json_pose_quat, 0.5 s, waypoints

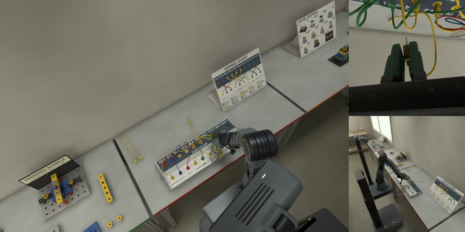R 440 -85 178, 69 13 -71, -34 93 -16, 12. Base. Camera -36 319 1287, 55 -22 -81, -54 -83 -13
{"arm": {"position": [0.440, -0.085, 0.178], "rotation": [0.382, -0.190, 0.904, -0.009], "gripper": 0.012}, "base": [0.000, 0.000, 0.000]}

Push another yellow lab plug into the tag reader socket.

{"arm": {"position": [0.402, -0.053, 0.119], "rotation": [0.264, -0.190, 0.944, 0.053], "gripper": 0.000}}
